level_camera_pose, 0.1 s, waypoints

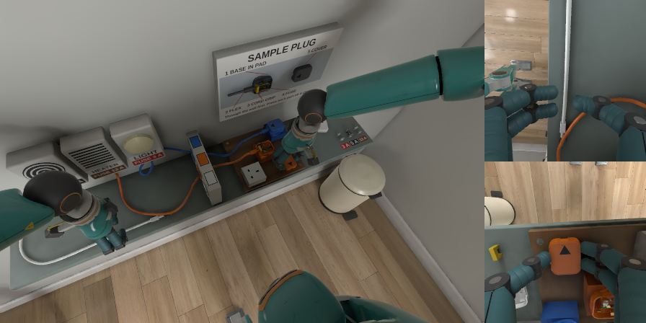R 171 607 339, -1 100 0, -91 -1 -41, 34, tips 0 -26 144, 12 26 146, -12 26 146. L -273 593 130, 0 100 -1, -43 1 90, 15, tips 0 17 130, 12 -16 131, -12 -15 131. Base. Camera 633, 4 88 48, 100 -5 0
R543652335499600500409499459034t500500500i500500500m500500500 L432648282500600499457501590015t500500500i500500500m500500500 B500500500

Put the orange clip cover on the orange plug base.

R543652335500600500409499458020t500514496i500490498m500489498 L432648282500600499457501590016
